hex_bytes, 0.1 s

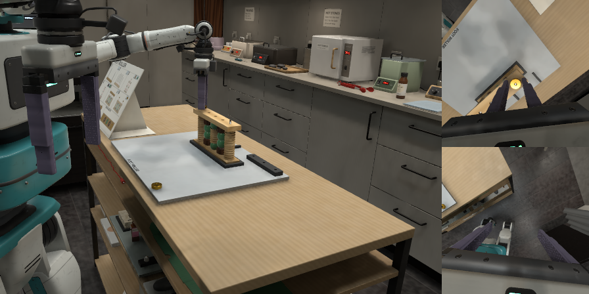R -231 219 607, 0 100 0, -18 0 -98, 128. L -56 327 1423, 0 100 0, 12 0 99, 37. Base. Camera 493, 1 32 95, 100 -3 0

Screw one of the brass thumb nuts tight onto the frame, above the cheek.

8008008008008008000008008008007FE805568B53800800800
